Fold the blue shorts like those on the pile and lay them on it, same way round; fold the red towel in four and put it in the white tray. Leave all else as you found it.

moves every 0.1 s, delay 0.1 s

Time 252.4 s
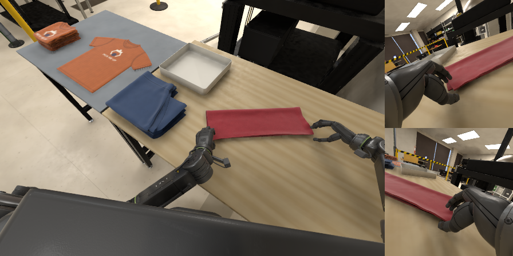C559 R628639331448581526492465593037t513515605i517564606m504564606r489564602l477566592e614596240 L523639323534587536507535407036t513485605i518436605m504436605r490436602l476434592e445623247 E508558

R502495489499502496500 L501496488499499502500
R500494491500501496500 L501494491
R499491493501501497500 L502492492
R498489494501501497500 L502489494501500500500
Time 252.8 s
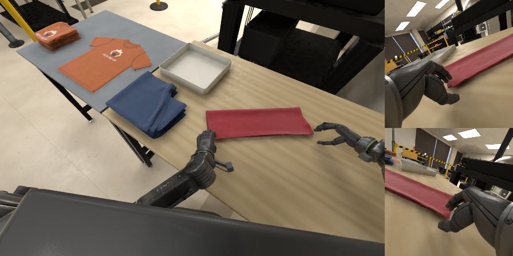C559 R629638328452584527492466594037t513515605i517564606m504564606r489564602l477566592e615595234 L524637319532588535508534406036t513485605i518436605m504436605r490436602l476434592e446623245 E508558

R497486494501501497500 L501487494
R497483494501501497500 L501484495501500500500
R497480494502501497500 L501481495501500500500
R497479495502501497500 L501480495
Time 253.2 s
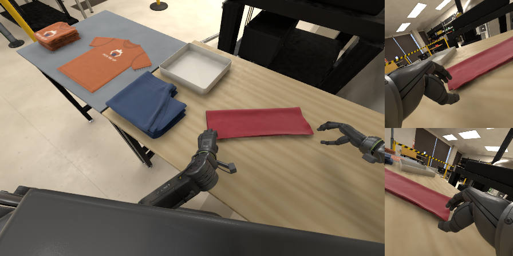C559 R629632326456585529492464593037t513515605i517564606m504564606r489564602l477566592e617593227 L525632317531588536508535407036t513485605i518436605m504436605r490436602l476434592e448624244 E508558

R497478496 L501479496501500500500
R497478497501501498500e508488489 L501479497
R497480497501501498500e507488490 L500480498501500500500
R498483497 L500484498501500500500
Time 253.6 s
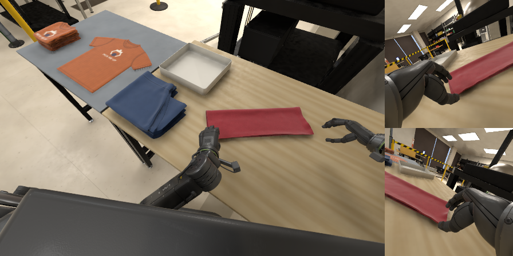C559 R628626325459586530492464593037t513515605i517564606m504564606r489564602l477566592e619590224 L525626316531588536508536407036t513485605i518436605m504436605r490436602l476434592e450624244 E508558

R498488498501500499500 L499489499
hold
hold
hold
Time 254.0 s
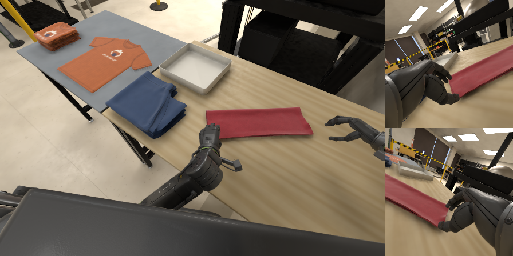C559 R628622324460586531492463593037t513515605i517564606m504564606r489564602l477566592e621588222 L525622316531587537508537407036t513485605i518436605m504436605r490436602l476434592e452624245 E508558

L499499499
hold
B501503497
B503510487
B506520474
B510530461
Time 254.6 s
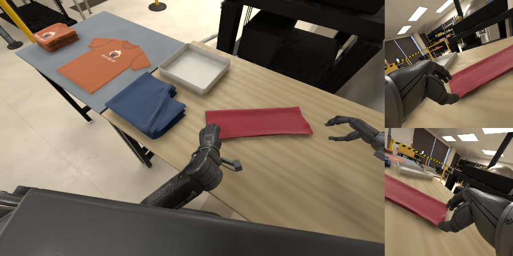C559 R627623325459586531492463592037t513515605i517564606m504564606r489564602l477566592e619588222 L525622316531587537508537407036t513485605i518436605m504436605r490436602l476434592e450624245 E508558

B514540449
B516547439
B518552433
B520555429
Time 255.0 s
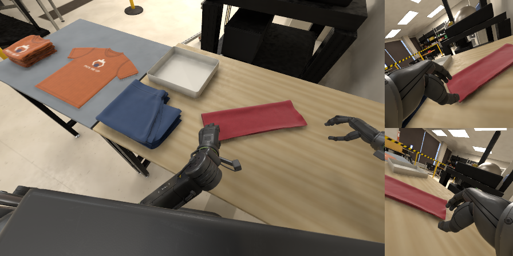C559 R627622325460586531492463592037t513515605i517564606m504564606r489564602l477566592e620588222 L525622317531587537508537407036t513485605i518436605m504436605r490436602l476434592e451624245 E508558

B521556427
B520554428
B519551432
B516546439
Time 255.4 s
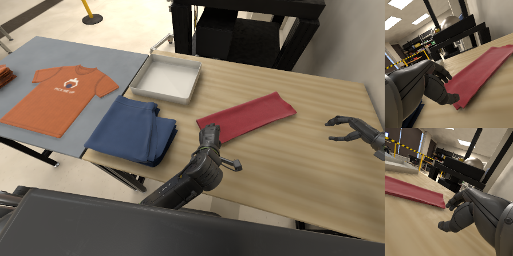C559 R628622324460586531492463592037t513515605i517564606m504564606r489564602l477566592e621588222 L525622316531587537508537407036t513485605i518436605m504436605r490436602l476434592e452624245 E508558

B513539449
B510531461
B507521473
B503510487
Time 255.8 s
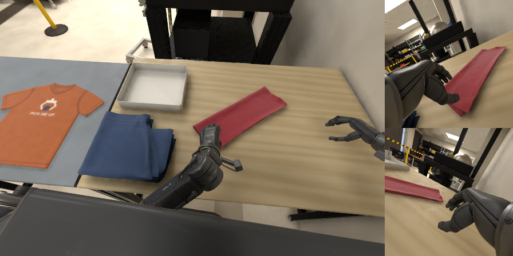C559 R628622324460586531492463593037t513515605i517564606m504564606r489564602l477566592e621588221 L526622316531587537508537407036t513485605i518436605m504436605r490436602l476434592e452624245 E508558

hold
hold
hold
hold
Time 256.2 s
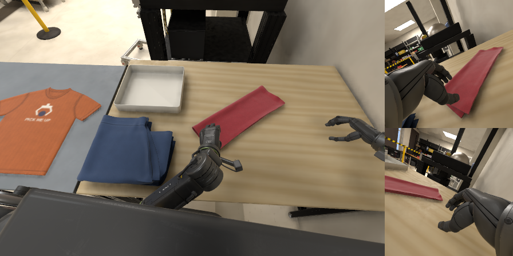C559 R628623324460586531492463592037t513515605i517564606m504564606r489564602l477566592e620588222 L525622316531587537508537407036t513485605i518436605m504436605r490436602l476434592e451624245 E508558

hold
hold
hold
L502499505499503502500t500501500i500499500m500499500r500499500l500499500
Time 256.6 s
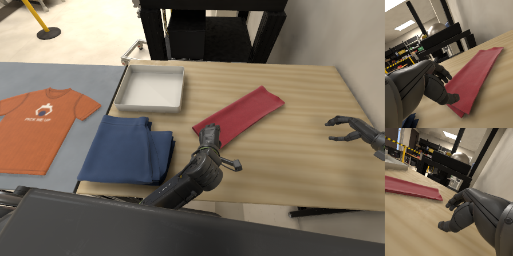C559 R628622324460586531492463593037t513515605i517564606m504564606r489564602l477566592e621588222 L525622316531587537508537407036t513485605i518436605m504436605r490436602l476434592e452624244 E508558

L505500512498507504500t500506500i500493500m500493500r500493500l500494500
L509500521497511506500t500512500i500488500m500488500r500488500l500489499
L513501527496514507500t500511500i500489500m500489500r500489500l501490499
L515501530496516508500
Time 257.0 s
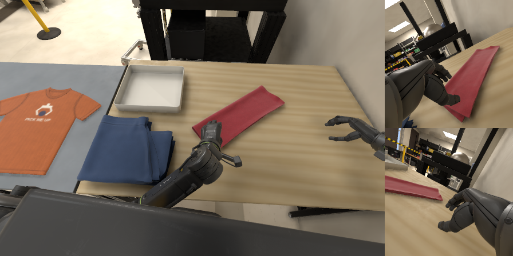C559 R628622324460586531492463592037t513515605i517564606m504564606r489564602l477566592e620588222 L527623320530589533500535406048t513490605i518430605m504430605r490430602l476428592e452623250 E508558

L517502531496517509500
L518503530496518509500
L519503530495518509500t500501500
L519504529495518509500e509482546
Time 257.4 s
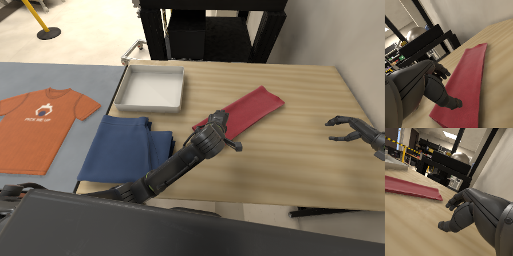C559 R628623324460586531492463592037t513515605i517564606m504564606r489564602l477566592e620588222 L533624330526594523478529407061t513498605i518424605m504424605r490423602l477423591e455621264 E508558

L520505528495517509500e507478549
L520506528496517509500e505473551
L520506528496517509500e506468551
L521507528496517509500e507463550
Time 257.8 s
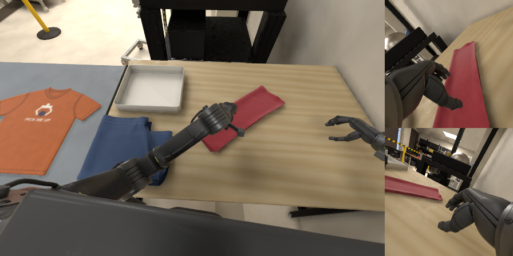C559 R628622324460586531492463592037t513515605i517564606m504564606r489564602l477566592e620588222 L540626340518597513456520412062t513498605i518424605m504424605r490423602l477423591e458613280 E508558

L522508528496517509500e511460547
L525509529496517508500e521461539
L528511530497518507500e530460532
L529515528497518506500e535457527
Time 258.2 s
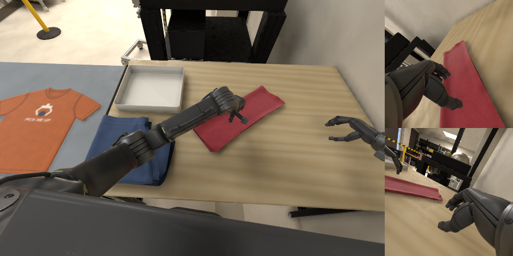C559 R628622324460586531492463593037t513515605i517564606m504564606r489564602l477566592e621588221 L549630351508600504435508424062t513498605i518424605m504424605r490423602l477423591e465597299 E508558

L526517524498517506500e539457521
L517519517499514505500e533465513
L509520510500510503500e525477506
L502520505e517488501
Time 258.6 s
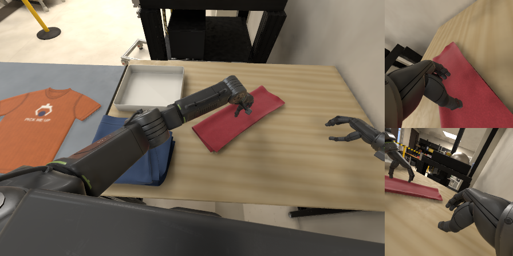C559 R628623324460586531492463593037t513515605i517564606m504564606r489564602l477566592e620588221 L557637358501600500421500438062t513498605i518424605m504424605r490423602l477423591e476585304 E508558

L500517502e511495498
L498511500501501500500
hold
hold
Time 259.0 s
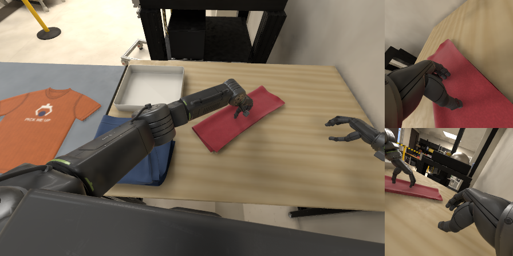C559 R628623324460586531492463592037t513515605i517564606m504564606r489564602l477566592e620588221 L558642359500600500419500441062t513498605i518424605m504424605r490423602l477423591e478584304 E508558

hold
hold
L499501499
L499502499
L499502499
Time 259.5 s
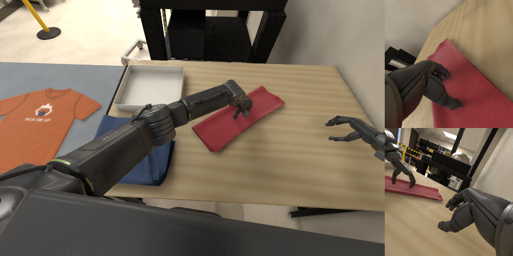C559 R628622324460586531492463592037t513515605i517564606m504564606r489564602l477566592e620588221 L558643360500600500419500441062t513498605i518424605m504424605r490423602l477423591e478584304 E508558

L499501498
hold
hold
L499501499
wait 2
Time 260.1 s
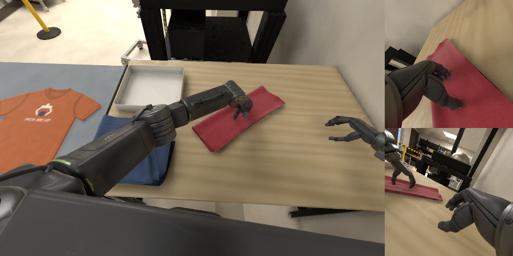C559 R628623324460586531492463592037t513515605i517564606m504564606r489564602l477566592e620588221 L558643360500600500419500441062t512498605i518424605m503424605r490423602l477423591e478584304 E508558

Lm500499500
hold
L499501499i500499501
Lt500499499i500499500
Li500499500
hold
hold
L498501499
Lt501499501
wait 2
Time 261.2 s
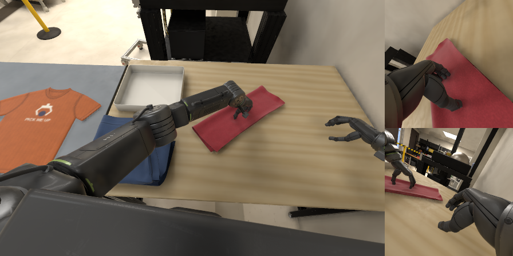C559 R628622324460586531492463592037t513515605i517564606m504564606r489564602l477566592e620588222 L558643360500600501419501441062t513498604i518423605m503423605r490423602l477423591e479584304 E508558

Li500499500
L499502499t500499500
hold
hold
L498502499
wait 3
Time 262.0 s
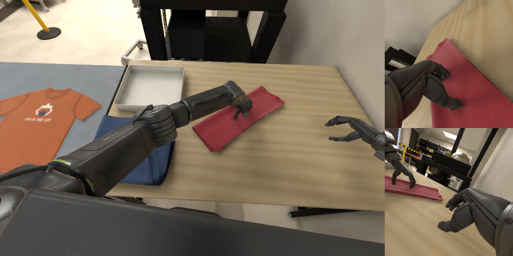C559 R628622324460586531492463592037t513515605i517564606m504564606r489564602l477566592e620588222 L558643360500600501419501441062t513498604i518423606m503423605r490423602l477423591e479584304 E508558

Lt500494500i500504500m500505500r500505500l500505501
hold
Li500504500m500505500r500505500l499505500
Lt500494500i500505500m500505500r500505500l499501499
Lm500505500r500505500
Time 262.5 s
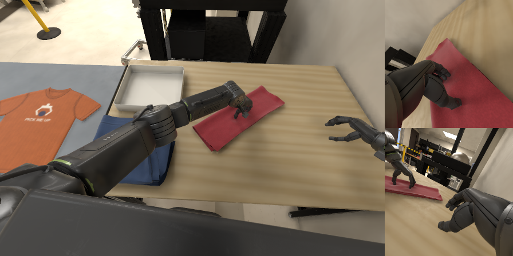C559 R628623324460586531492463592037t513515605i517564606m504564606r489564602l477566592e620588222 L558643360500600501419501441056t512495604i517426605m503427605r490428602l477430593e479584304 E508558

Lt500494500i500505500m500505500r500505500l500503499
Lt500494500i500505500m500505500r500505500l500505500
Li500505500m500505500r500505500l500505500
Lt500494500i500505500m500505500r500505500l500506500
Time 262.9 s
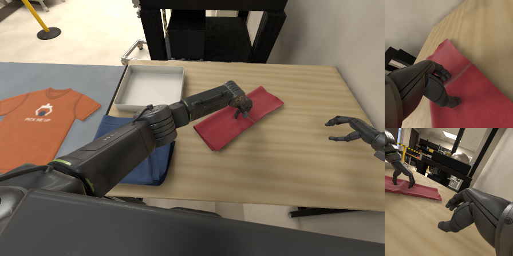C559 R628622324460586531492463592037t513515605i517564606m504564606r489564602l477566592e620588222 L558643360500600501419501441047t512491604i517431605m503432605r490435602l477434592e479584304 E508558

Li500505500m500505500r500505500l500505500
Lt500495500i500505500m500505500r500505500l500505500
Lt501495500i500505500m500505500r500505500l500505500
Li500505500m500505500r500505500l500505500
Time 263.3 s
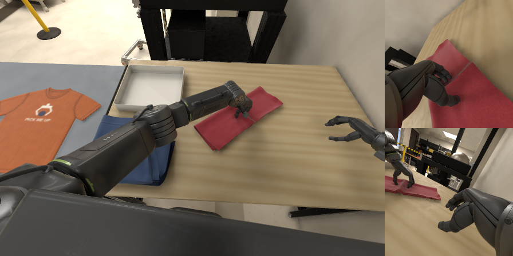C559 R628622324460586531492463592037t513515605i517564606m504564606r489564602l477566592e620588222 L558643360500600501419501441041t512489604i517435605m503436605r490440602l477440592e479584304 E508558

Lt501495500i500505500m500505500r500505500l500505500
Lt500495500i500505500m500505500r500505500l500505500
Lt500495500i500505500m500504500r500505500l500505500
Lt500494500i500505500m500505500r500505500l500505500
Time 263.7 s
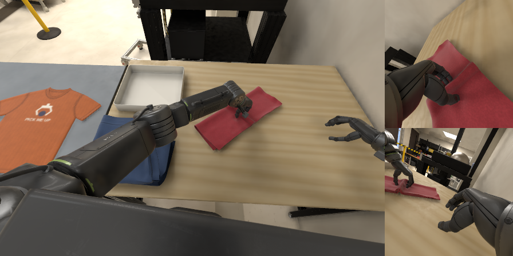C559 R628622324460586531492463592037t513515605i517564606m504564606r489564602l477566592e620588222 L558643360500600501419501441033t512486604i517440605m503441605r490445602l477446592e479584304 E508558

Lt500494500i500506500r500506500l500505500
Lt500494500i500506500m500504500r500506500l500505500
Lt500493500i500506500m500504500r500506500l500505500
Lt501493500i500506500m500504501r500506499l500505500
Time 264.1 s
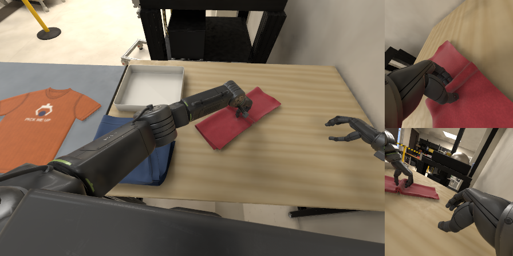C559 R628622324460586531492463592037t513515605i517564606m504564606r489564602l477566592e620588222 L558643360500600501419501441024t512483605i517445606m503446605r490451603l477452592e479584304 E508558

Lt501492500i500506500m500504501r500507499l500505500
Lt501492499i500507499m500504500r500506499l500505500
Lt500491499i500507499m500505500r500506500l501505500
Lt500495499i500507499m500505500r500505500
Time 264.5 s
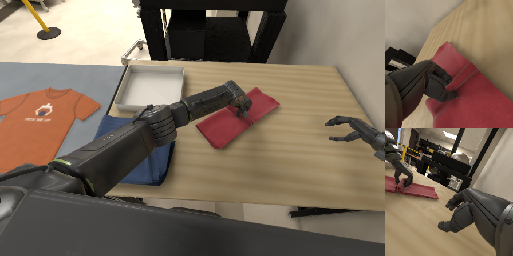C559 R628622324460586531492463592037t513515605i517564606m504564606r489564602l477566592e620588222 L558643360500600501419501441015t512479605i517451606m503452605r489457603l476458592e479584304 E508558

Li500507499m500505500
Li500507499m500506500
L498502498i500507498m500506499
L498501498i500502499m500507499
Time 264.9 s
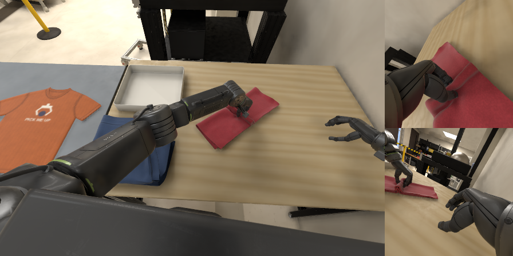C559 R628623324460586531492463592037t513515605i517564606m504564606r489564602l477566592e620588222 L558643360500600501419501441011t512479605i518455606m503456606r489461603l477461592e479584304 E508558

Lt502485497i499507498m500504498
Lt503471490i499514494m501507495
L497501499t505460481i498521490m501510493
Lt506461480i499521489m502511493
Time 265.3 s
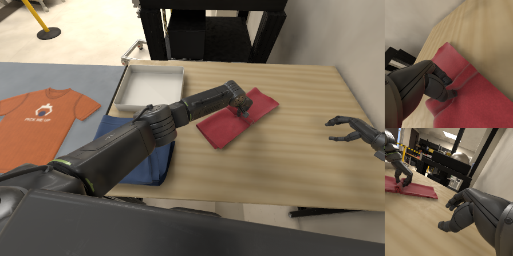C559 R628622324460586531492463592037t513515605i517564606m504564606r489564602l477566592e620588222 L558643360500600501419501441006t511476605i514457605m503457606r489461603l477461592e479584304 E508558

L498500499r500501499
Li499521489
Lt505462481m503512495
Li497522489
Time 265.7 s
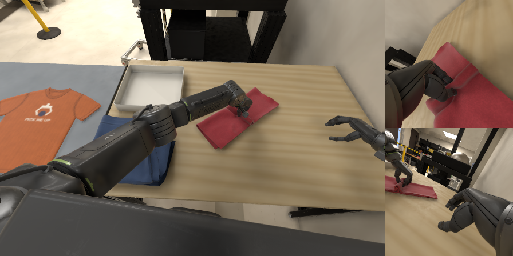C559 R628622324460586531492463592037t513515605i517564606m504564606r489564602l477566592e620588221 L558643360500600500419500441004t512474604i518457606m501458605r489461602l477461592e479584304 E508558

Lt505462480m503512494
Lt505461480i497523488m502513493
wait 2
L499496498
L499490499e497492506
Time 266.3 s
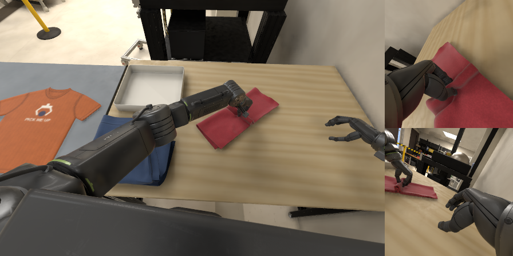C559 R628622324460586531492463592037t513515605i517564606m504564606r489564602l477566592e620588221 L558643360500600501419500441004t513474605i518458606m503458606r489461602l477461592e479584304 E508558

L499482499m502514493e492488509
L498474499500500499500e488484513
L498469499t505460479e487480514
L498466499501500498500i496523487e488478515
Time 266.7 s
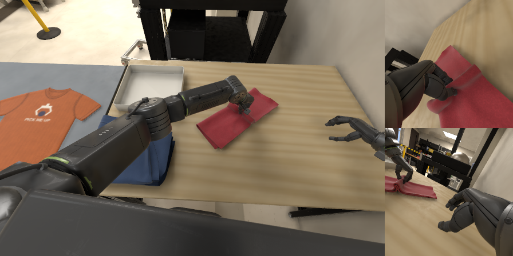C559 R628622324460586531492463592037t513515605i517564606m504564606r489564602l477566592e620588221 L558637359501600501419501441003t513474605i518457606m502459607r489461602l477461592e476581307 E508558

L498466499e489477514
L498466499e491476512
L498466499500499498500e492478511
L498466499501499497500
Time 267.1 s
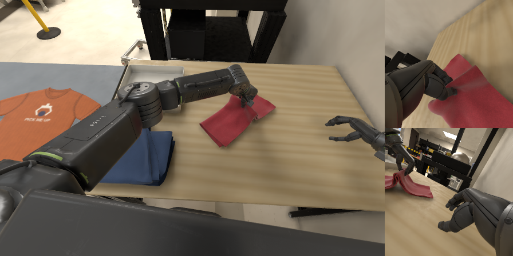C559 R628622324460586531492463592037t513515605i517564606m504564606r489564602l477566592e620588221 L558624359502600502419503441003t513474605i519457606m502459607r489461602l477461592e470572313 E508558

L498466499502499496500
L497466500503499496500
L497465500503499496500
L496465500503499496500
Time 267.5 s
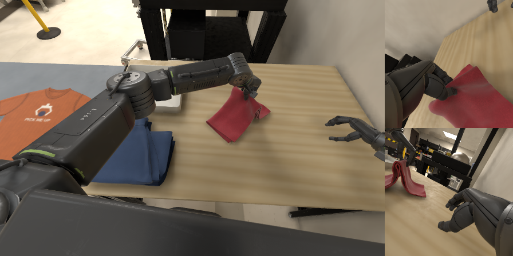C559 R628622324460586531492463592037t513515605i517564606m504564606r489564602l477566592e620588221 L557614360506600505420508440003t513474605i519457606m502458607r489461602l477461592e467568315 E508558

L496466500502499496500
L495467501502499496500
L495467502503498496500e492485505
L495468501503498496500
